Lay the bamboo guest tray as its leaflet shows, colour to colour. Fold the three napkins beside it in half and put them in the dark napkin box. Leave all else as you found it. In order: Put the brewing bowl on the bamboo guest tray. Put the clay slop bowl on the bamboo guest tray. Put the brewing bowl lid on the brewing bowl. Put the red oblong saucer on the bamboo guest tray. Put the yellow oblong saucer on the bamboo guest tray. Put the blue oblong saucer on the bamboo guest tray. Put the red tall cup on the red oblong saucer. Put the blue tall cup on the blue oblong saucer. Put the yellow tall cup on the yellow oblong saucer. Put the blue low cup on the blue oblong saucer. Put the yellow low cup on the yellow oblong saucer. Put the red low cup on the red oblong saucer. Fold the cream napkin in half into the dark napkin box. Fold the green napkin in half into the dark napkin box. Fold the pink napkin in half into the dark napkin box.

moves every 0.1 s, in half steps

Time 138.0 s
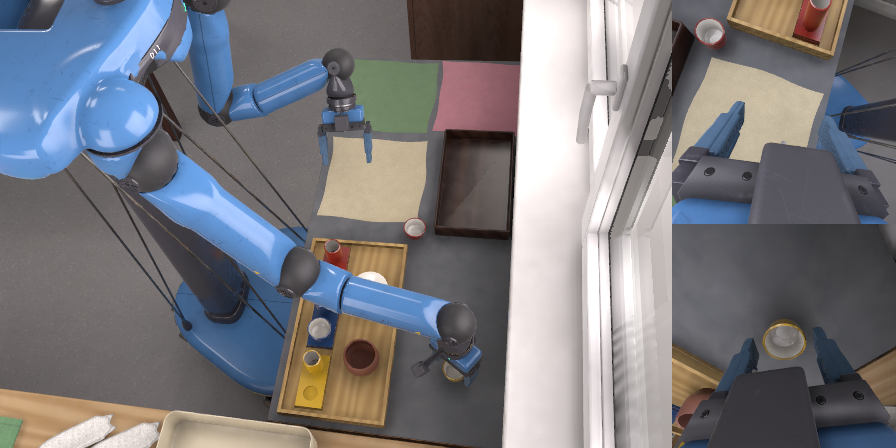C558 R511864380499600500571500430070e437799409 L458842504498582442400500504094e382816536

R502528500
R500518500
R500508500
hold
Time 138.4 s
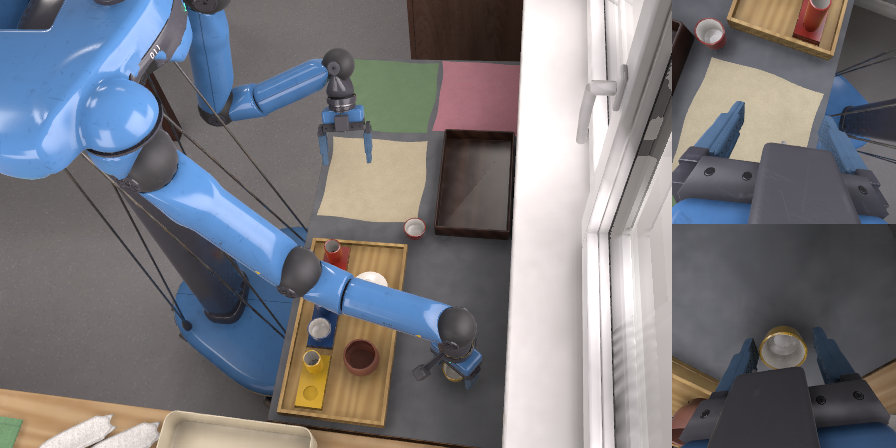C558 R511867379500600500571500430070e438799409 L458842504498582442400500504094e382816536

hold
R498500500500500500497
hold
hold
hold
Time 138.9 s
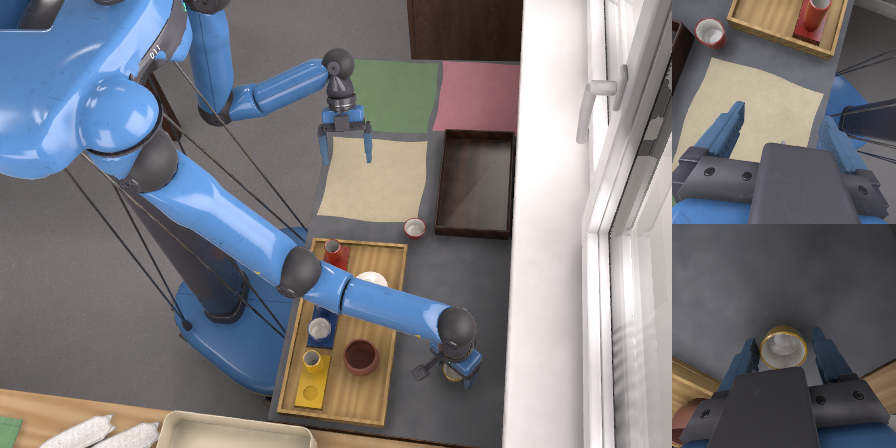C558 R511867379500600500571500430067e437799409 L458842504498582442400500504094e382816536

R500500502500500500497
hold
R500500500500500500497
hold
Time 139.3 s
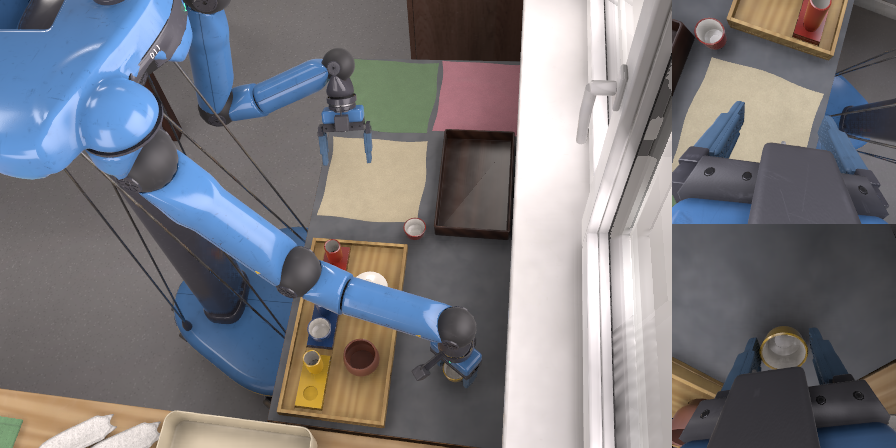C558 R511868380500600500571500430061e437799409 L458842504498582442400500504094e382816536

R500498500500500500497
hold
R500500500500500500497
R500500500
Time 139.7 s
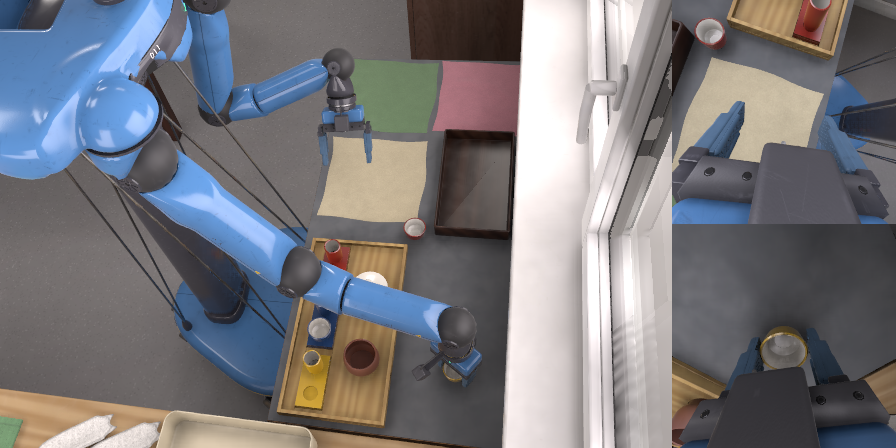C558 R511868380500600500571500430055e437799409 L458842504498582442400500504094e382816536

R500498500500500500497
hold
R500500500500500500497
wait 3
R500492500
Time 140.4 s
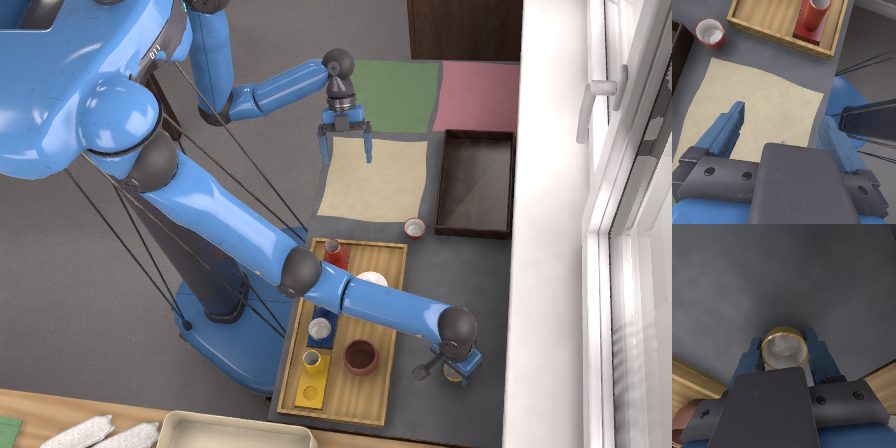C558 R511867380500600500571500430052e438799409 L458842504498582442400500504094e382816536

R500484500
R498474500
R496466498
R488464495500498498500
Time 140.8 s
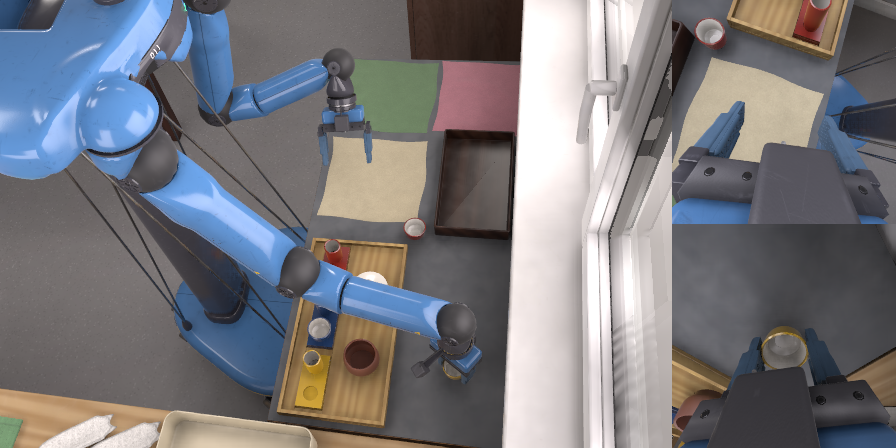C558 R511862379500600500571500430052e437799409 L458842504498582442400500504094e382816536

R477466489500496498500
R459472482500494500500
R443476475500492498500
R432478472500490498500
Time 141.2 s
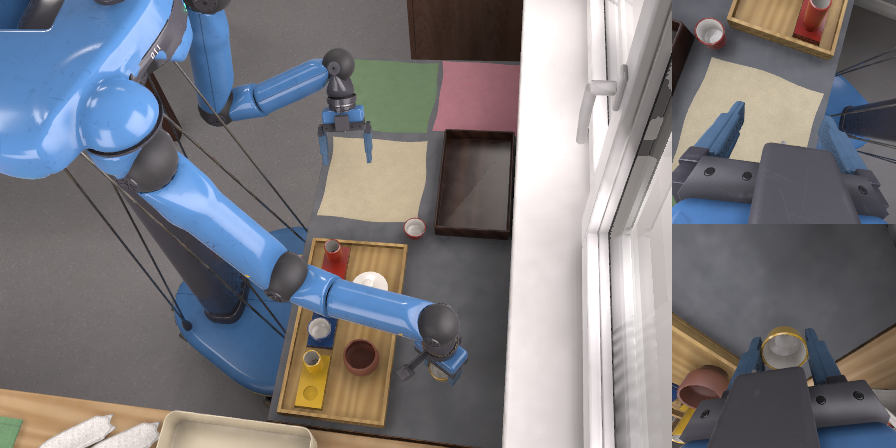C558 R502856376502600500574499433052e429804410 L458842504498582442400500504094e382816536

R428478470500488498500
R424482472500488498500
R421486476500486498500
R419490483498484498500
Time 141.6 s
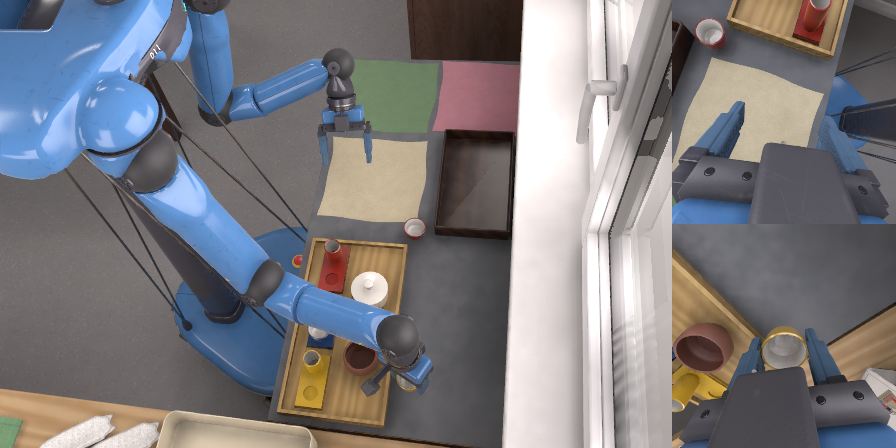C558 R485851370504600500580497441052e416811411 L458842504498582442400500504094e382816536

R417494487498482498500
R417498489498480498500
R417500491498478500500
R417500493498480500500
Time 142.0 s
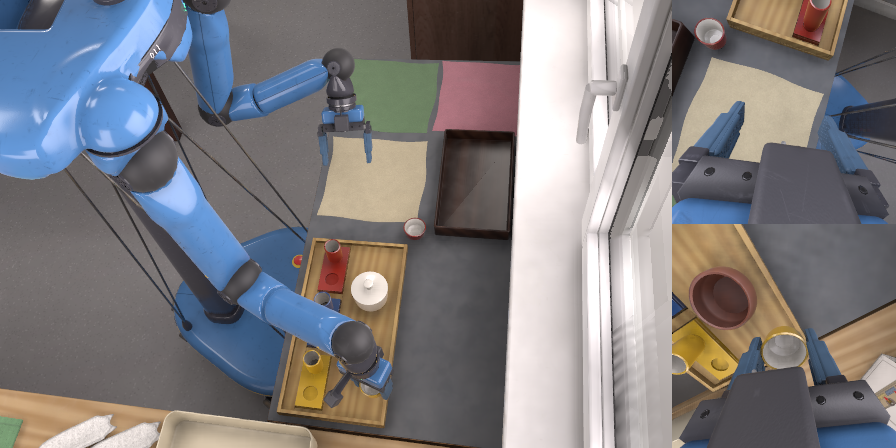C558 R466851368506600499589494454052e403815416 L458842504498582442400500504094e382816536

R416502495500480498500
R416504501500482502500
R416506507500484506500
R422508508500486506500
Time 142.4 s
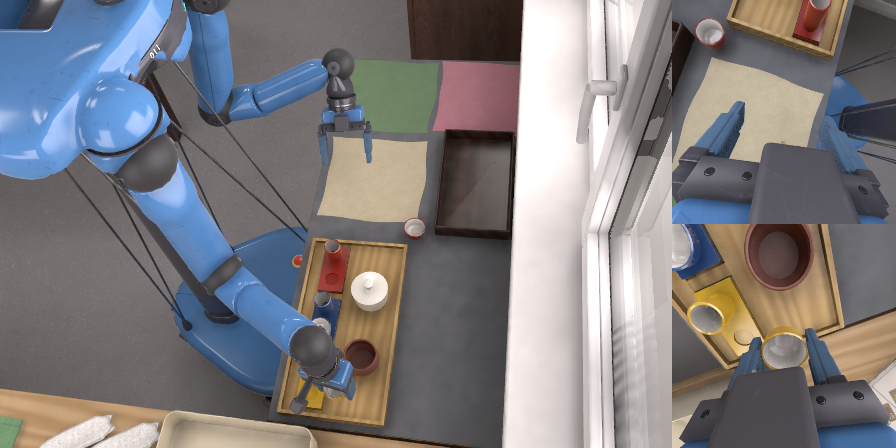C558 R448851368505600500594495467052e392818423 L458842504498582442400500504094e382816536

R430508510500488506500
R446512509498490506500
R460516508500492504500
R474524507500496504500
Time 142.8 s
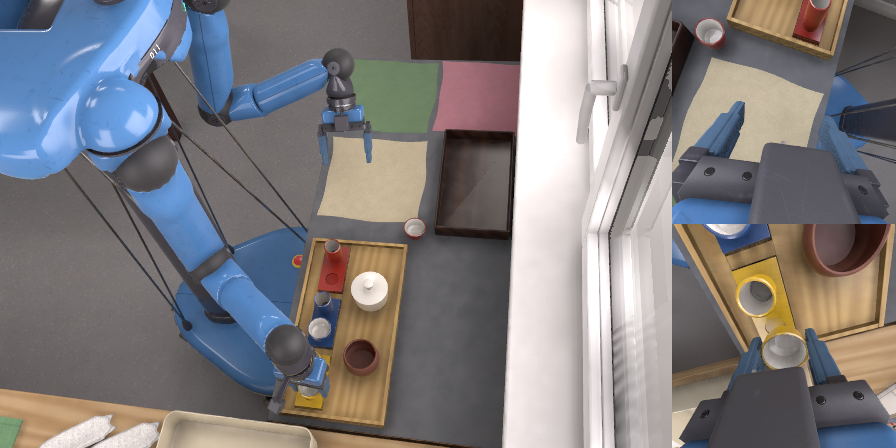C558 R435854370502600500597498475052e386818429 L458842504498582442400500504094e382816536

R488528505
R496524504500500504500
R498514502
R500506500
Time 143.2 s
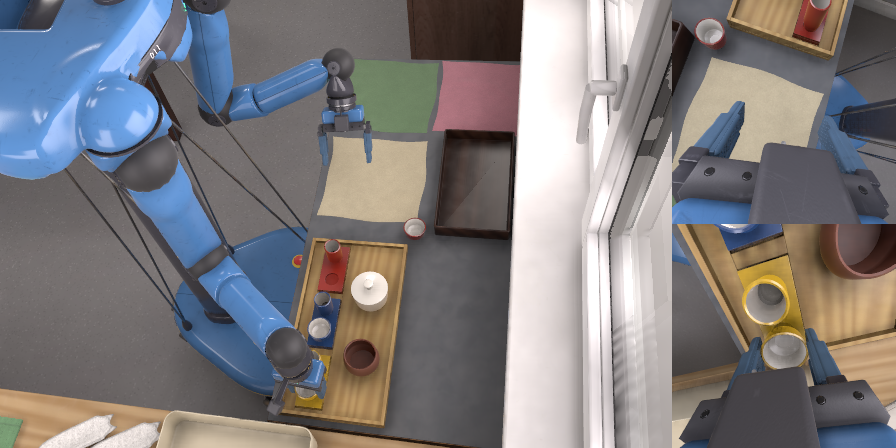C558 R433859371500600500597500475052e384818431 L458842504498582442400500504094e382816536

hold
hold
R498504502
R498510502
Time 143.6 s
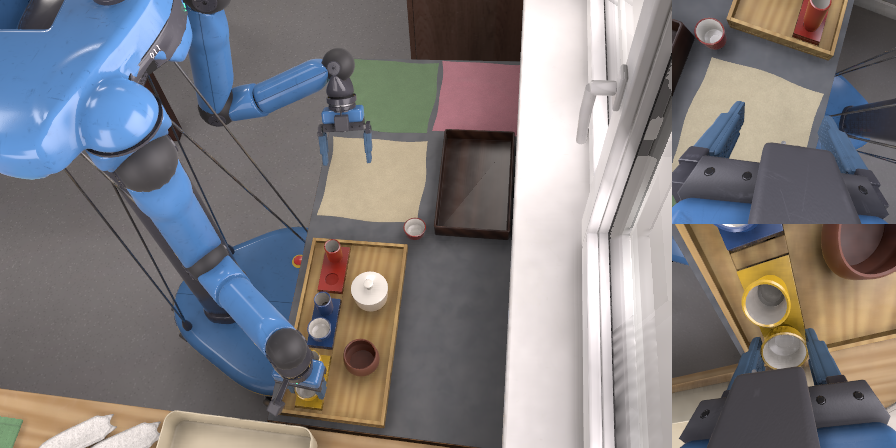C558 R433860371500600500597500475052e384818431 L458842504498582442400500504094e382816536

R500510502
R500510500
R500510500
R500508500
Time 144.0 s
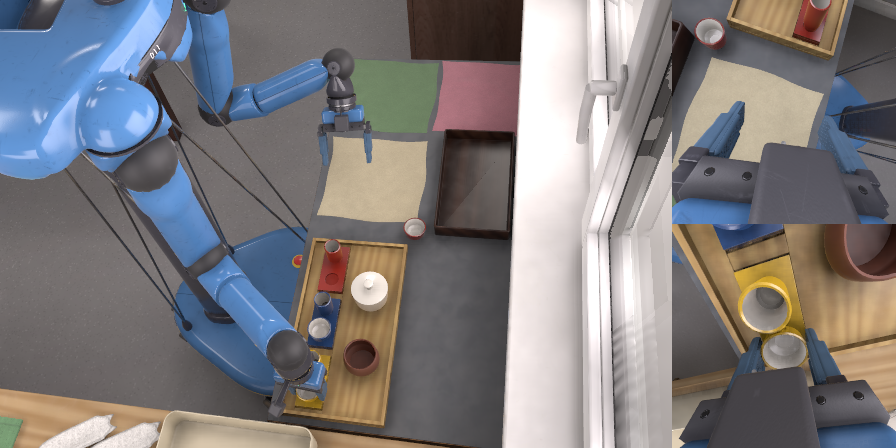C558 R433863371500600500597500475052e384818432 L458842504498582442400500504094e382816536

hold
hold
R500502500500500500516
hold
hold
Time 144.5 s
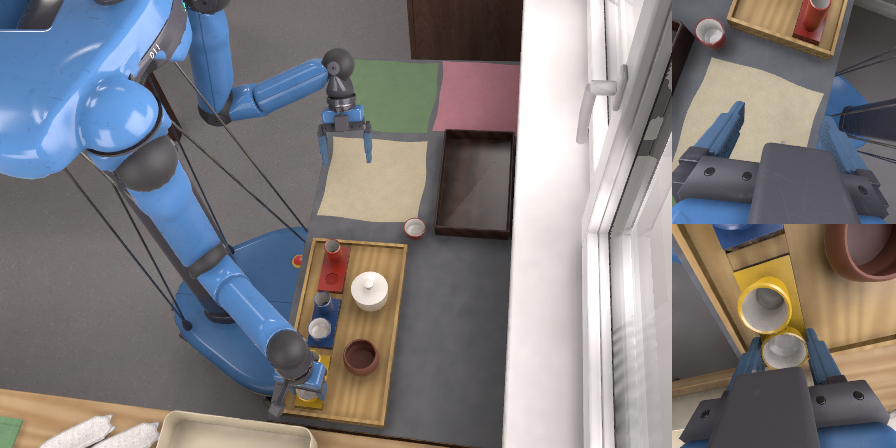C558 R433863371500600500597500475059e384818432 L458842504498582442400500504094e382816536

hold
hold
hold
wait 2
R500492500500500498500
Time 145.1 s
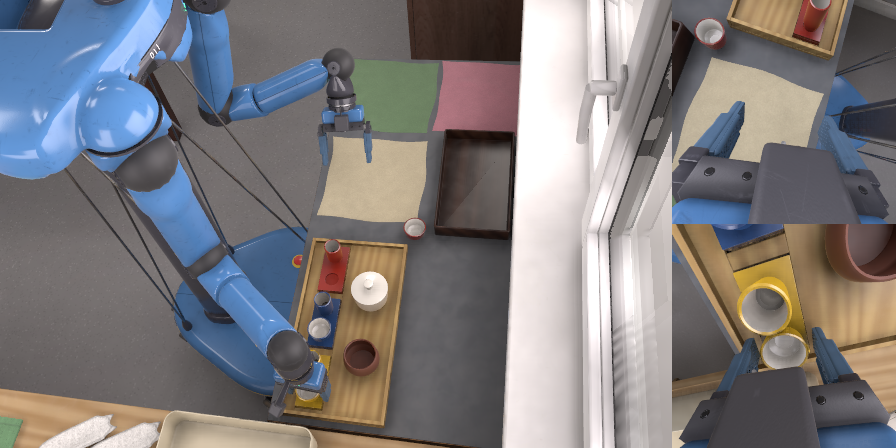C558 R433863371500600500597500475068e384818432 L458842504498582442400500504094e382816536

R500484500
R500470500500500496500
R504458498500500494500
R516458497500502494500
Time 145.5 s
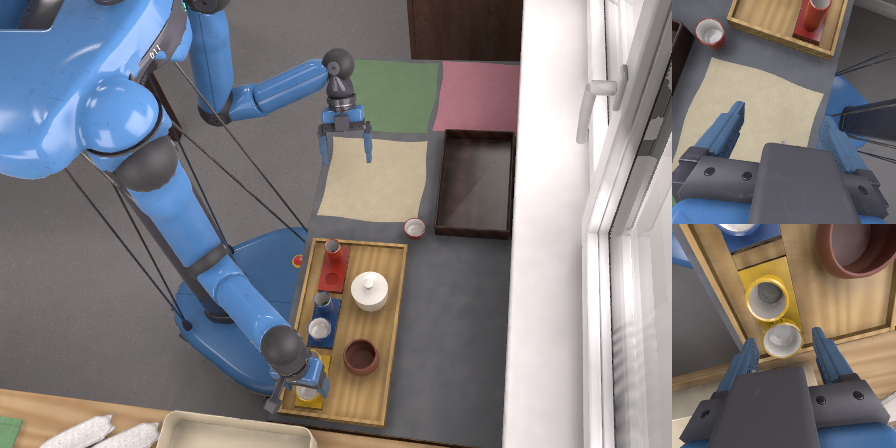C558 R434856371504600500597496475068e384818432 L458842504498582442400500504094e382816536

R534462494500506494500
R558476491500510496500
R578490490500514498500
R586494491502516500500
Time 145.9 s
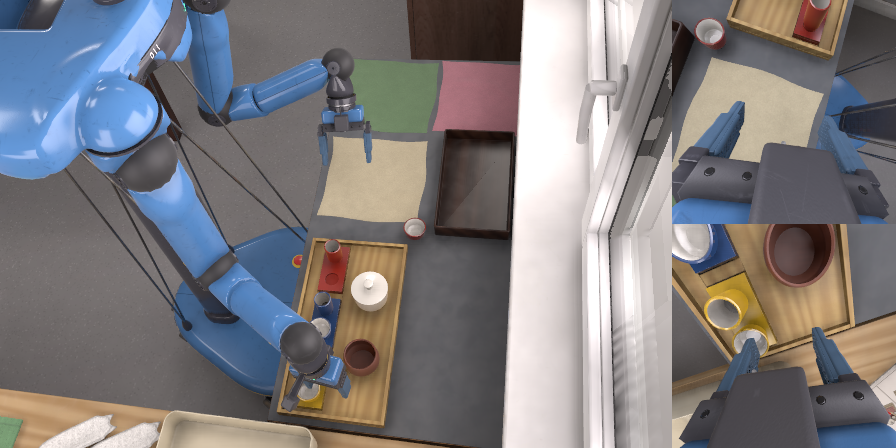C558 R448851369506600499594494466068e390818425 L458842504498582443400500504094e382816536

R588494495502516498500
R588494505500518498500
R585494517500518498500
R578496532502518498500
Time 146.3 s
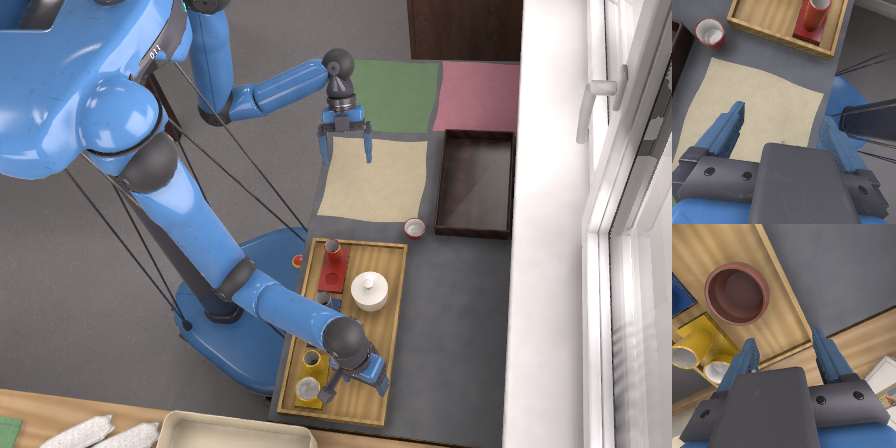C558 R467850371506600499588494454068e401816417 L458842504498582443400500504094e382816536

R573498546502520500500
R564498560502518502500
R554500569502516500500
R548500573500518500500
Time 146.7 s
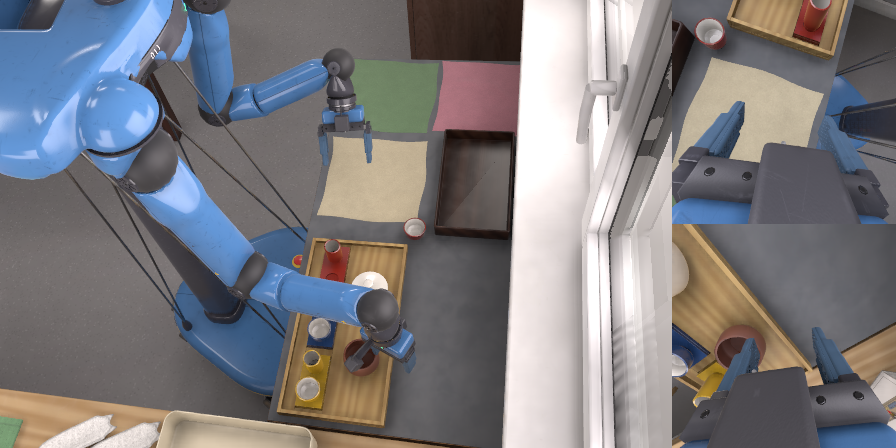C558 R481850384505600499581495442068e409814418 L458842504498582443400500504094e382816536

R546500573500518502500
R542502576502516502500
R539502580504516500500
R533502582502518500500
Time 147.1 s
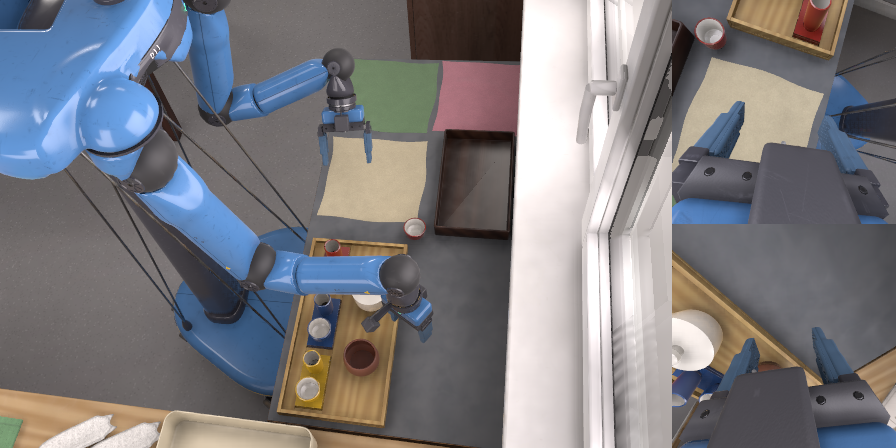C558 R491851402503600499572497431068e414813422 L458842504498582443400500504094e382816536

R529500583502518500500
R523502585502520500500
R517504587502522502500
R513504587502520502500
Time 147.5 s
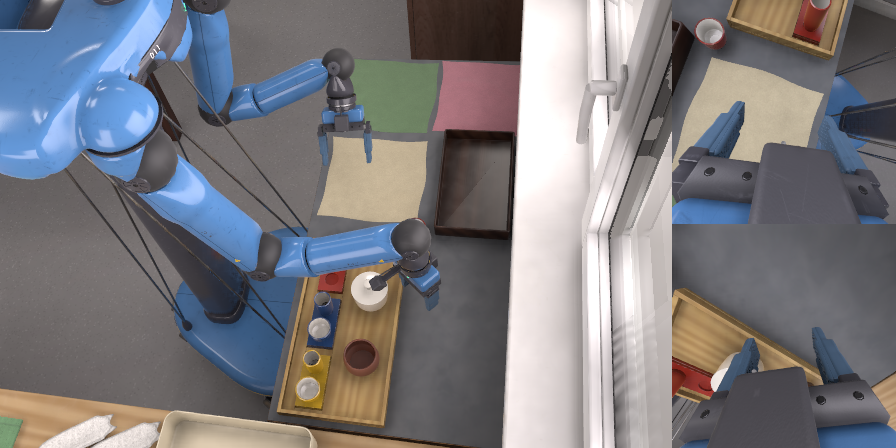C558 R496851421502600499561498420068e417813427 L458842504498582443400500504094e382816536

R511504588502520500500
R509502588502522500500
R505502588502520500500
R501506588502518502500
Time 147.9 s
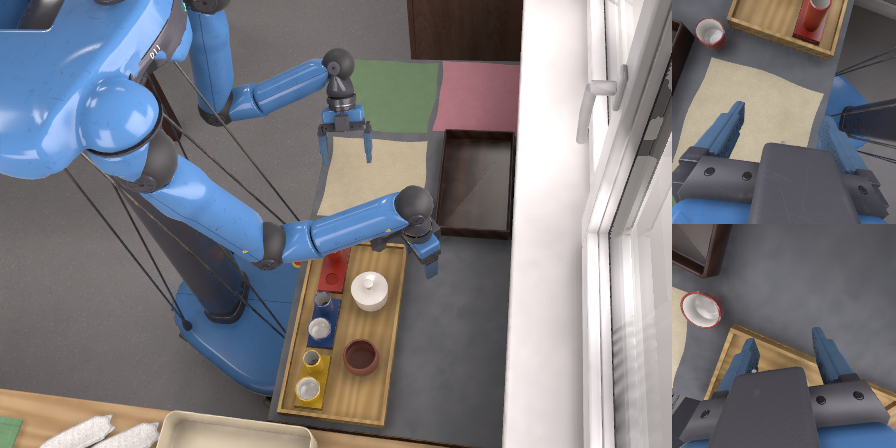C558 R497852441502600499547499412068e419812433 L458842504498582443400500504094e382816536

R499508586502518502500
R493508587500518502500
R489510583500516502500
R488512571502512500500
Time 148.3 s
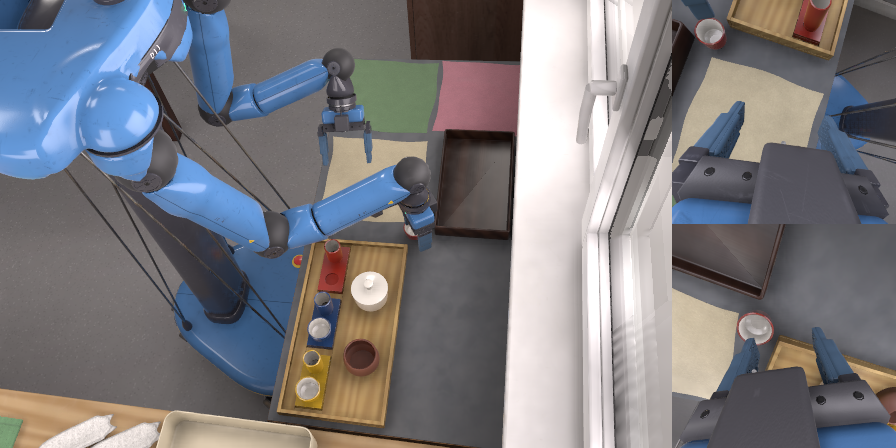C558 R496855459500600499535499407068e420811439 L458842504498582443400500504094e382816536

R489518557502510500500
R492528539502506502500
R497536522
R499540512
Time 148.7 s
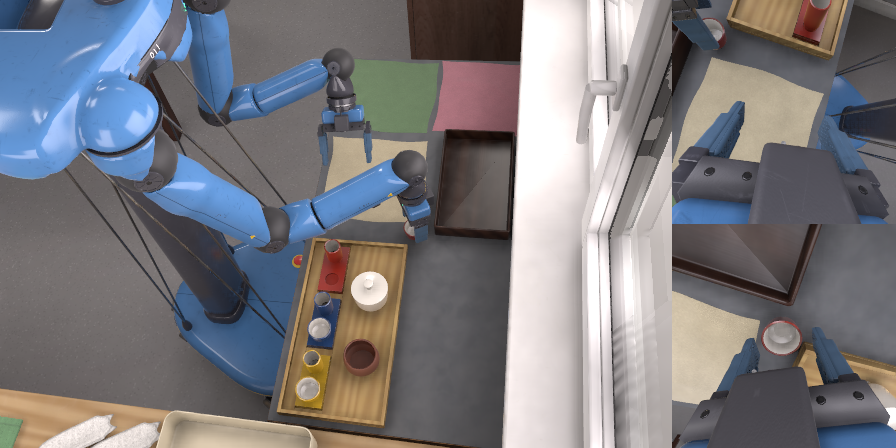C558 R495861467500600500532500405068e420811442 L458842504498582443400500504094e382816536

R500538504
R500530502
R500518502
R500508500
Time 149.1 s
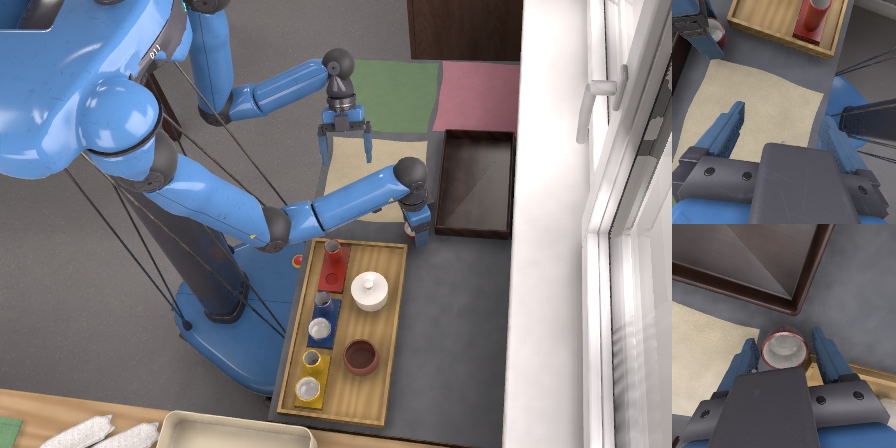C558 R495867468500600500532500405068e420811442 L458842504498582442400500504094e382816536

hold
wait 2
R500498500500500500497
hold
hold
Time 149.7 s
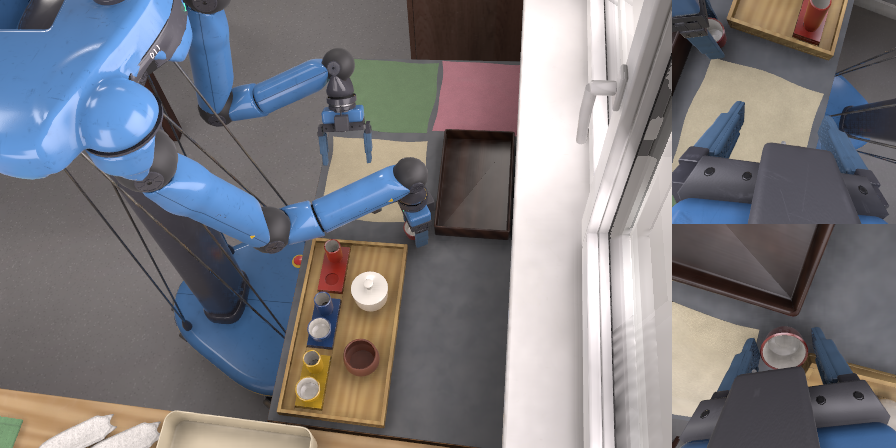C558 R495867468500600500532500405065e419811442 L458842504498582442400500504094e382816536

hold
R498500500500500500497
hold
R500500500500500500497
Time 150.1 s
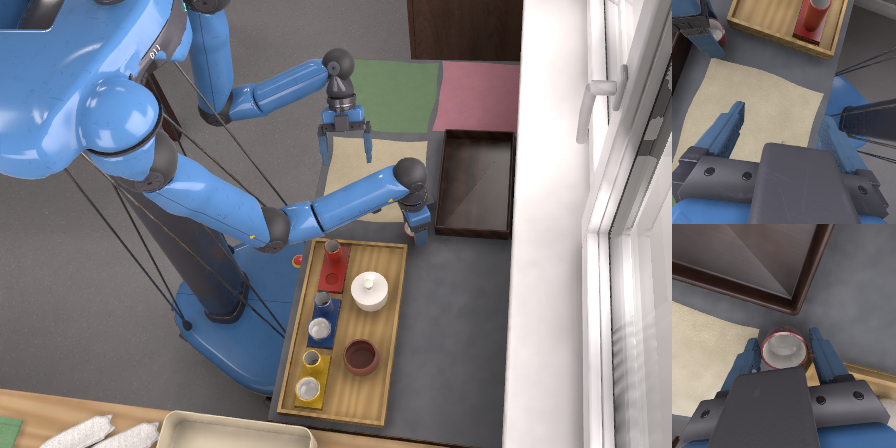C558 R495867468500600500532500405059e419811442 L458842504498582442400500504094e382816536

hold
R500500500500500500497
hold
R500500500500500500497
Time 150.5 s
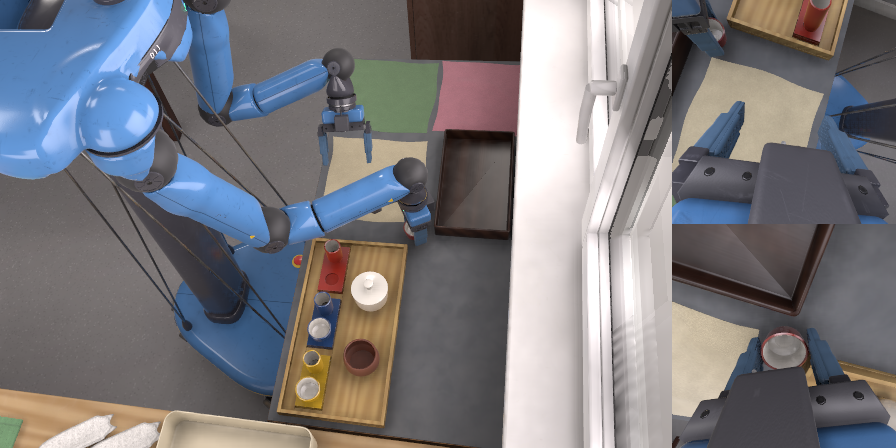C558 R495867468500600500532500405053e419811442 L458842504498582442400500504094e382816536

hold
R500500500500500500497
hold
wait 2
R500492500
